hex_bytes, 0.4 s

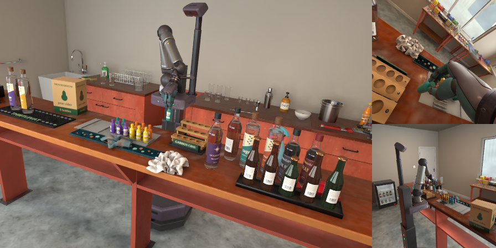R -56 453 1479, -1 100 0, -46 0 -89, 10, tips 14 33 124, 25 57 126, 6 58 125, -10 42 57, -22 41 52. Base. Camera 674, 3 35 93, 100 -9 0

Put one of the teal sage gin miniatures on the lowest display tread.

AFB8D0A1580D7FD67CFFF800800800800800800800800800800800800800800800800800800
